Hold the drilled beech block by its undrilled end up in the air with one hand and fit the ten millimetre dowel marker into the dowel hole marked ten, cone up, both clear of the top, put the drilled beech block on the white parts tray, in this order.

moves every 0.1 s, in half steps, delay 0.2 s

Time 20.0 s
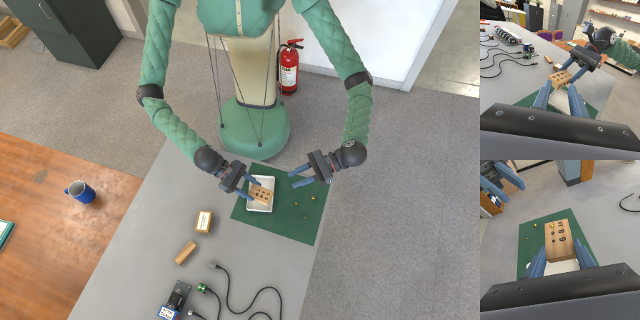C562 R489765354573557462454500411049e376759476 L519748357408528474473500596033e604775485

R498512514500490500500
R497524522500482500500
R496538530500476500500
R495546536498470500500
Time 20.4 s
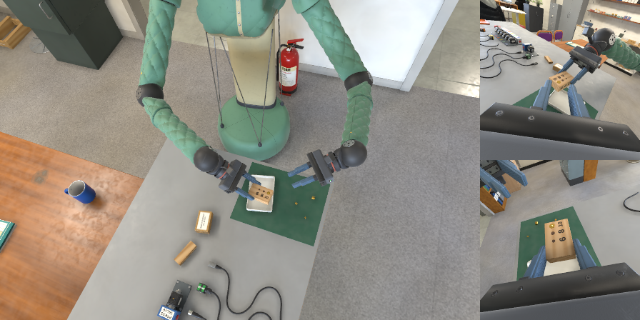C562 R489768357575557467460500408049e375760477 L519748357408528474473500596033e604775485

R495548540498468500500
R495544536500472500500
R496534528500478502500
R498530518500486502500
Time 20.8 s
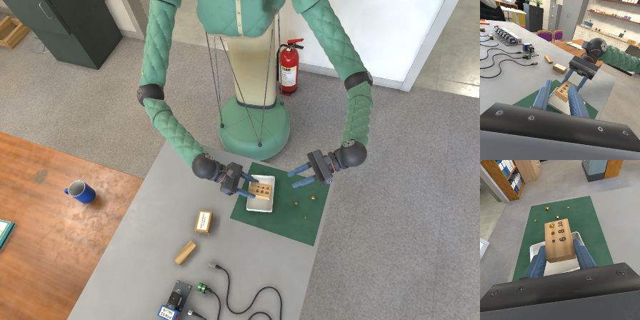C562 R488777363580557481477499403049e375762479 L519748357408528474473500596033e604775485

R498526512500492500500
R499522506
R499514504
hold
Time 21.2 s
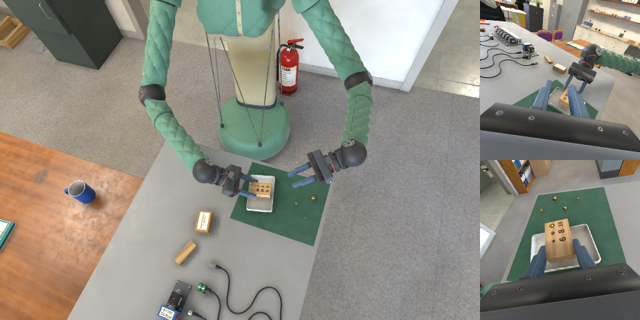C562 R488784366581558489487499401049e376764480 L519748357408528474473500596033e604775485

hold
R498496502
hold
hold
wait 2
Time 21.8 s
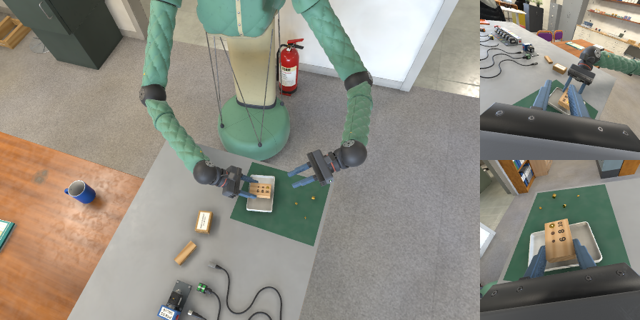C562 R488785366581558488486499401049e376764480 L519748357408528474473500596033e604775485

R497502504
R497508504
R497514504500498500500
R500514502
R500514502
R498512502
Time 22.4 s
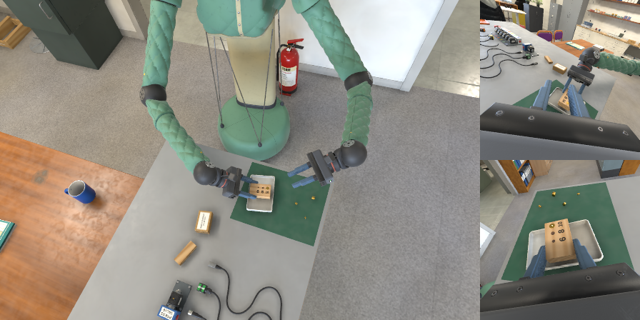C562 R488787366581558489487499401049e377765480 L519748357408528474473500596033e604775485

R497506504
R497500504
hold
R498498502
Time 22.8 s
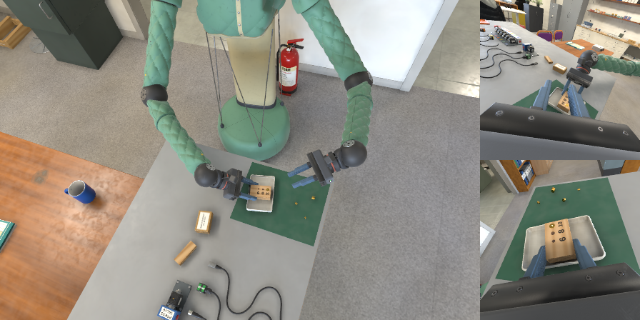C562 R488791366581558489487499401049e378765481 L519748357408528474473500596033e604775485

hold
hold
R500498502500500500511
hold
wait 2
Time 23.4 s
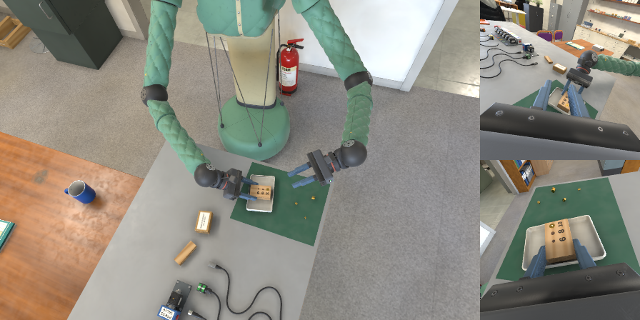C562 R488791366581557490487500401053e378765481 L519748357408528474473500596033e604775485

R497490504
R495482503
R490468503
R485452504
